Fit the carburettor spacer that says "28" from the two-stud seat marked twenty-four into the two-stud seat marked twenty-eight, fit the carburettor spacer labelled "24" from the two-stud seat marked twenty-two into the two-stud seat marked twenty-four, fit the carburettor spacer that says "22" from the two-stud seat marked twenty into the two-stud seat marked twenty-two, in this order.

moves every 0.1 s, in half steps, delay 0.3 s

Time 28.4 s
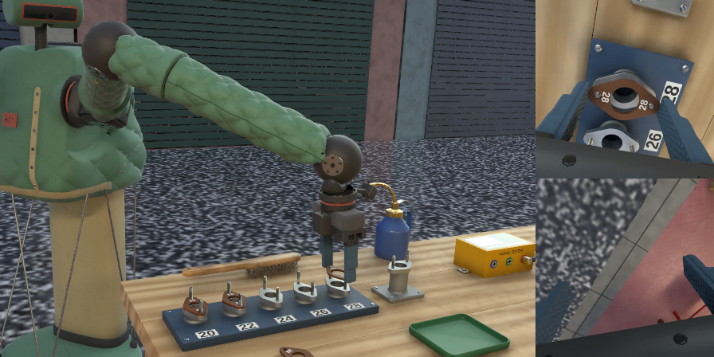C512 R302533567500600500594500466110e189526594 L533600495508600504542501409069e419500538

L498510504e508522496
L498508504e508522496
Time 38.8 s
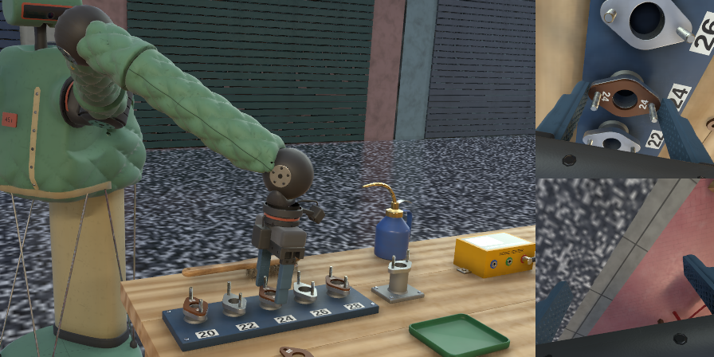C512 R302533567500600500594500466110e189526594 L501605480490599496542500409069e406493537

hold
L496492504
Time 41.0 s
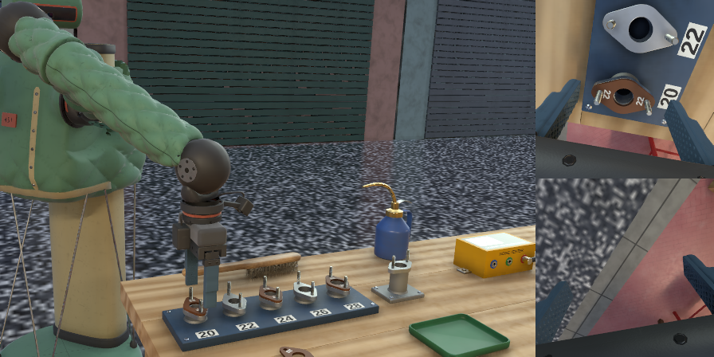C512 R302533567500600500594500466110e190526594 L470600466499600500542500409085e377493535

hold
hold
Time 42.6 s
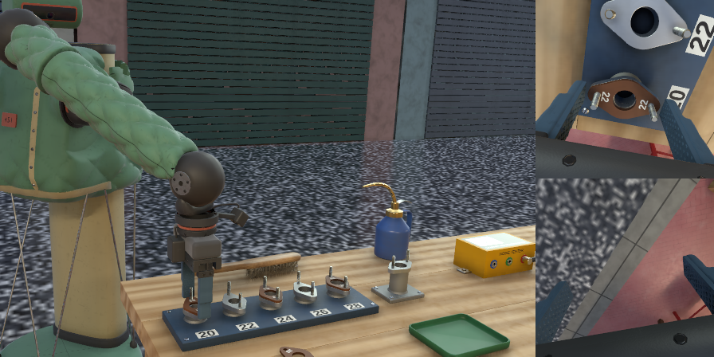C512 R302533566500600500594500466110e189526594 L469605466500600500542500409069e376496534

hold
L498490502
L498484502
L498476502
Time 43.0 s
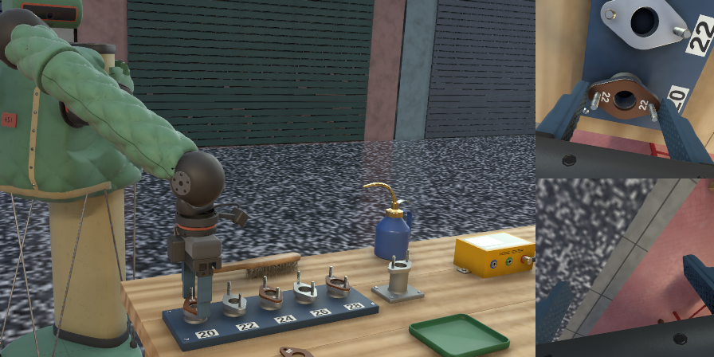C512 R302533566500600500594500466110e189526594 L470605466500600500542500409069e376496534

L498472504
L498464504e504500500
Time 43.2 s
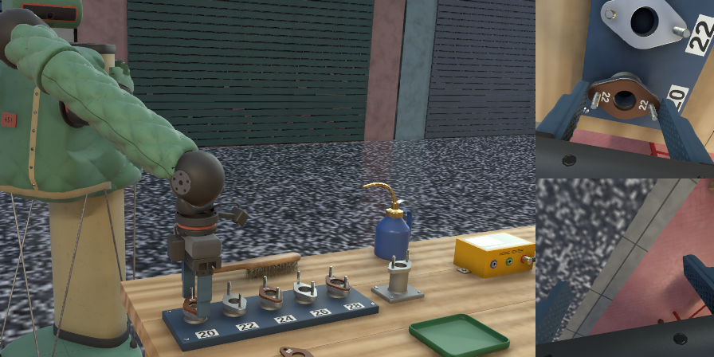C512 R302533566500600500594500466110e189526594 L470604466500600500542500409069e376496534

L500460504e504496502
L513460509e514498499
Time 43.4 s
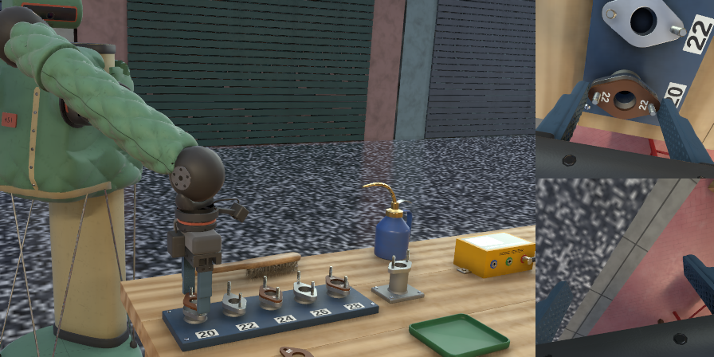C512 R302533566500600500594500466110e189526594 L470602466500600500542500409069e376495534

L531466516
L551480525
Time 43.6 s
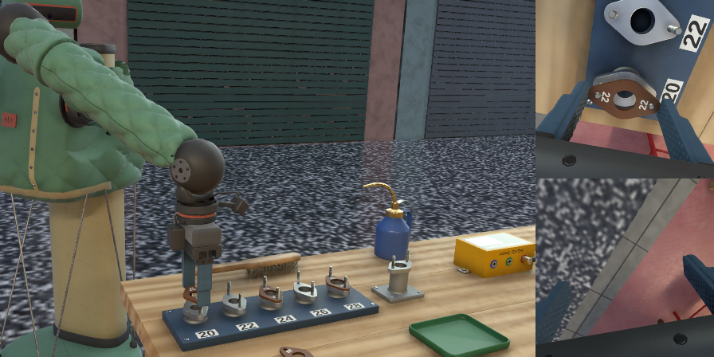C512 R302534566500600500594500466110e189526594 L469599466500600500542500409069e375493535

L562490531
L560502531
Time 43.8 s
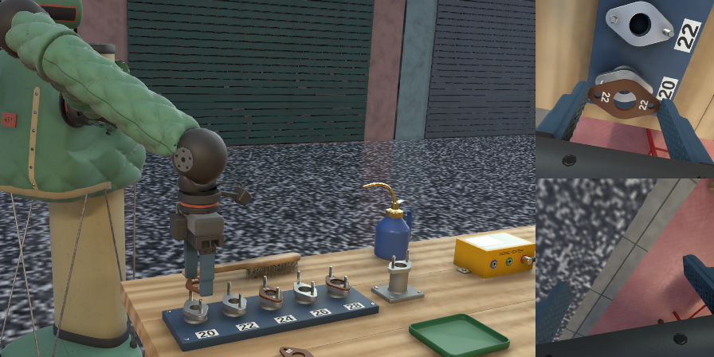C512 R302533567500600500594500466110e189526594 L471595467500600500542500409069e376491536

L543510524
L527514517e528526490
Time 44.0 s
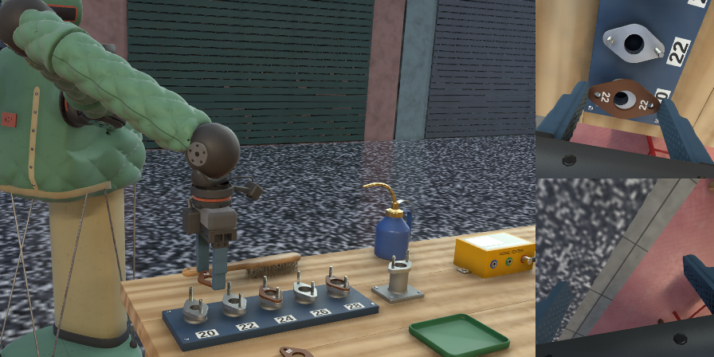C512 R302533567500600500594500466110e190526593 L477593469500600500542500409069e379490536

L510512507e518526491
L502506504e510524491
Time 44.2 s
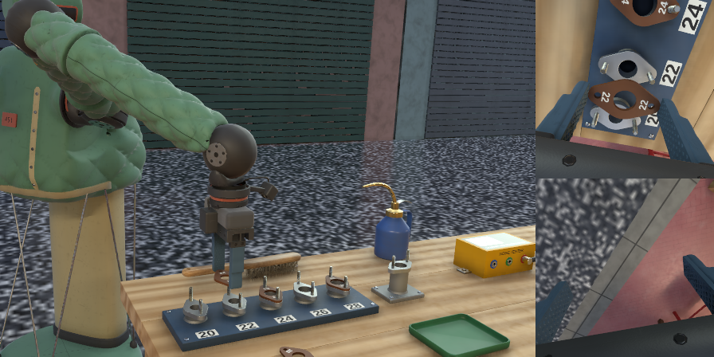C512 R302533566500600500594500466110e189526594 L483595472500600500542500409069e383490536

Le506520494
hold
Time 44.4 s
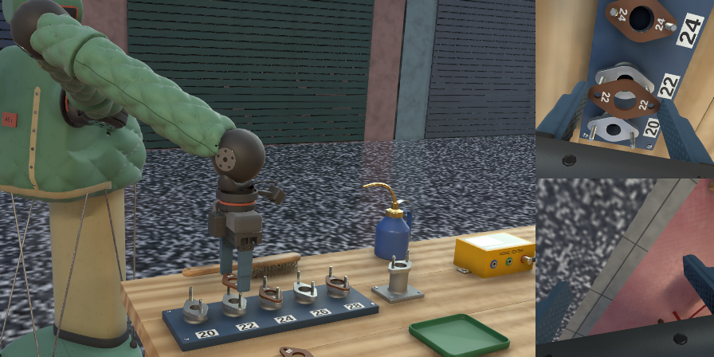C512 R302533566500600500594500466110e189526594 L485596473500600500542500409069e386491536

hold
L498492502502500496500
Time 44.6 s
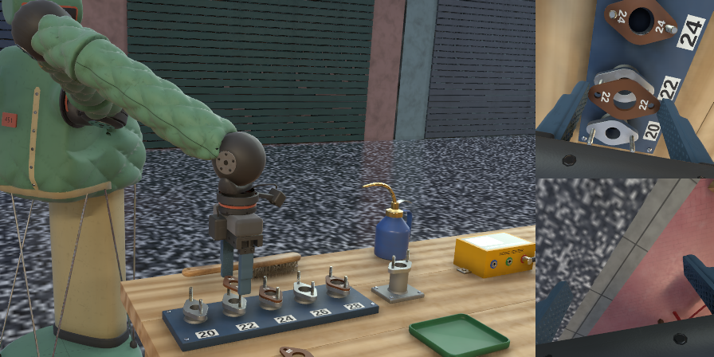C512 R302533566500600500594500466110e189526594 L485597473500600500542500409069e387492535

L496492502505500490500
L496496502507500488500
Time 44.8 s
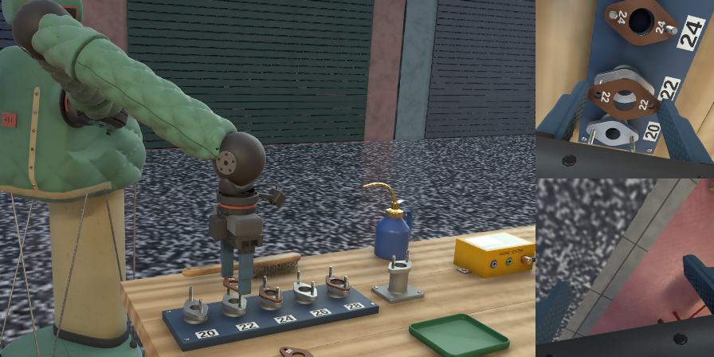C512 R302533566500600500594500466110e189526594 L486597473500600500542500409069e387491536

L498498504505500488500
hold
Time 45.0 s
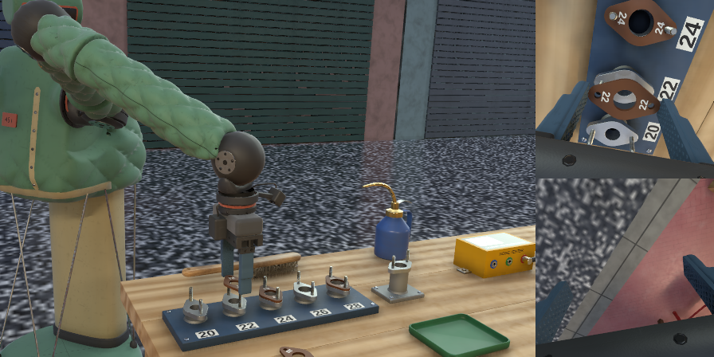C512 R302533567500600500594500466110e189526594 L486597473502600501542500409069e386492535

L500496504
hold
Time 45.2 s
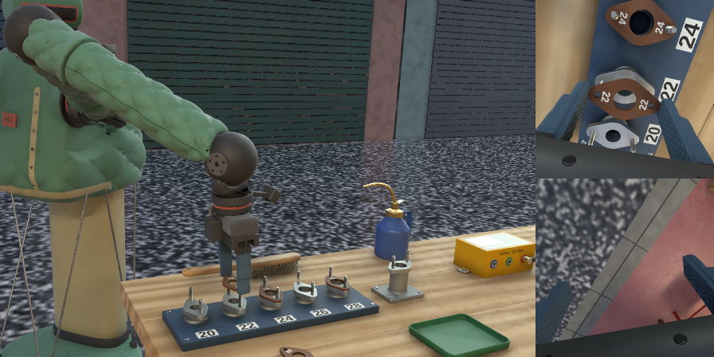C512 R302533566500600500594500466110e189526594 L485597473506600504542501409069e383494535

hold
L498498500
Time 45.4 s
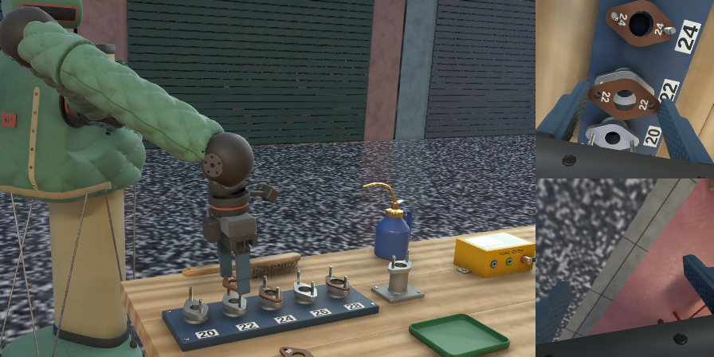C512 R302534566500600500594500466110e189526594 L485597473509600504542500409069e381495534

L498500500
L498502502
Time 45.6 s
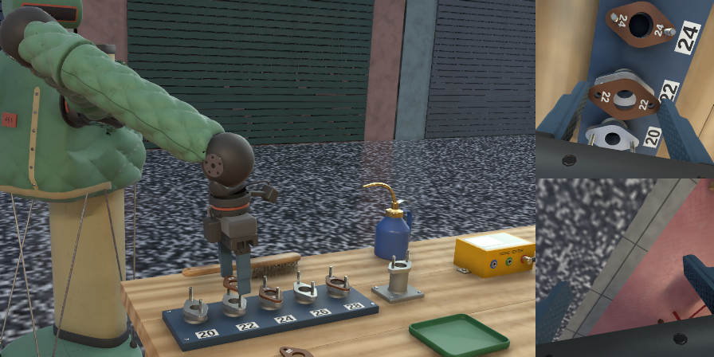C512 R302533567500600500594500466110e189526594 L486597473508600504542500409069e381495534

L500502504
L500502504
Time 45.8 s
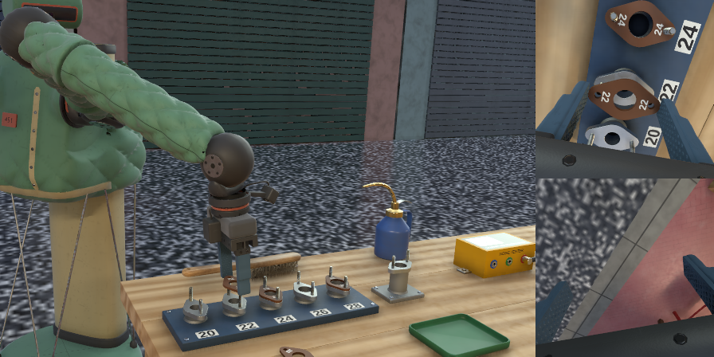C512 R302533567500600500594500466110e189526594 L485598473508600504542500409069e381495534

L500504502
hold
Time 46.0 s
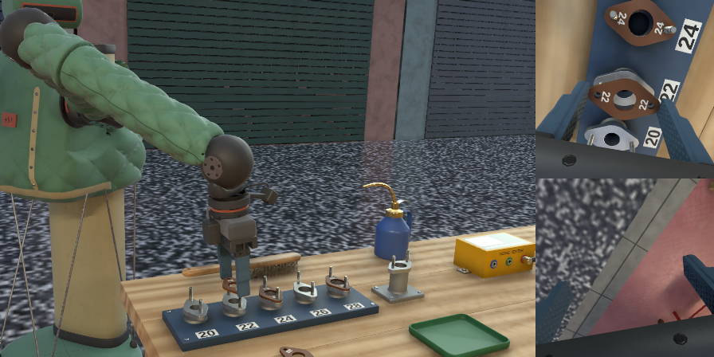C512 R302533566500600500594500466110e189526594 L485598473508600504542500409069e381496534

hold
hold
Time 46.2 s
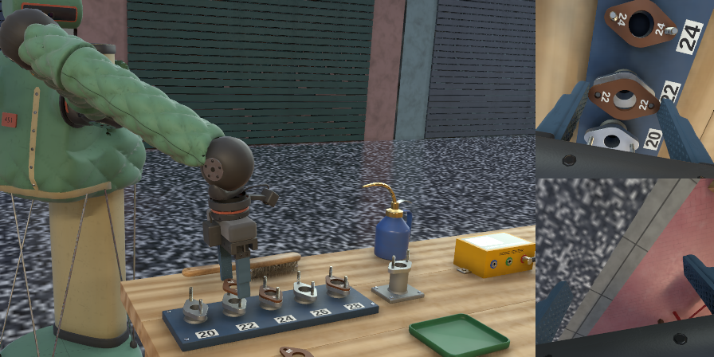C512 R302533566500600500594500466110e189526594 L485599473508600504542500409069e381496534

L498500504
L498506504
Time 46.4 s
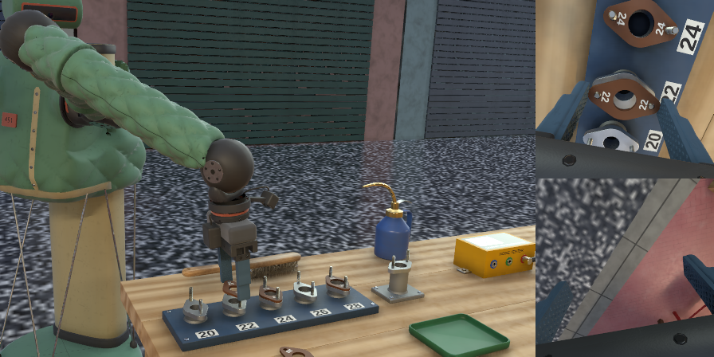C512 R302533566500600500594500466110e189526594 L485600473508600504542500409069e381497534

L498512502
L498514502
L498512502
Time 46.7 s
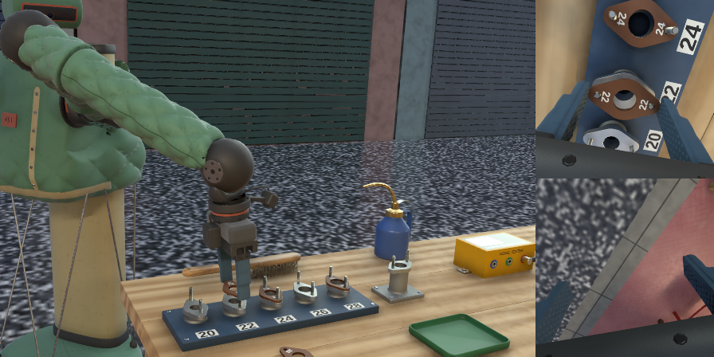C512 R302533566500600500594500466110e189526594 L485600473508600504542500409069e381497534

L500510504
L500508504
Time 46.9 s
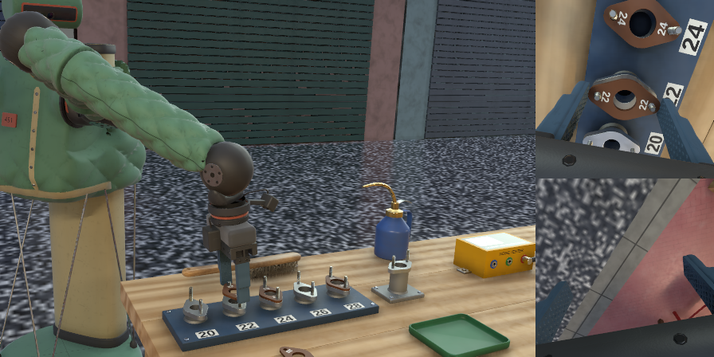C512 R302533566500600500594500466110e189526594 L485601473508600504542500409069e381498533

L498506502
L498502502
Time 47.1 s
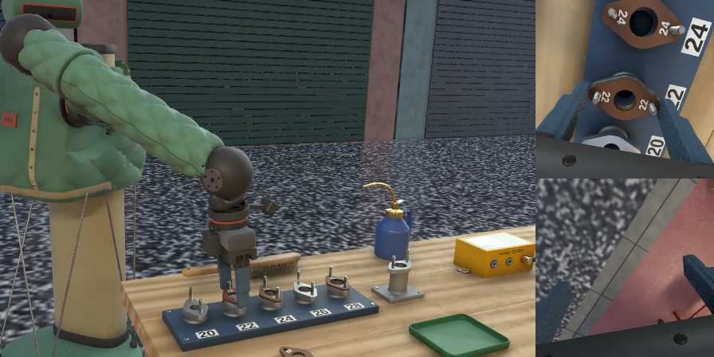C512 R302533566500600500594500466110e189526594 L485603473508600504542500409069e381499533

hold
hold
